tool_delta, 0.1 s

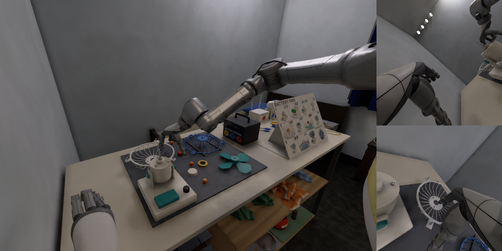R -78 411 673, 0 100 0, -88 0 48, 104, tips 9 -10 133, 25 111 135, 6 112 135, -11 43 71. L -215 350 262, -60 59 55, 24 78 -58, 104, tips 9 10 133, 25 -112 135, 7 -113 135, -11 -113 131. Base. Camera 507, 0 39 92, 100 1 0

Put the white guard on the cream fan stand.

R501500505500500500490t501506501i500497500m500491500r500500500 L500500500m500500500 B500500500
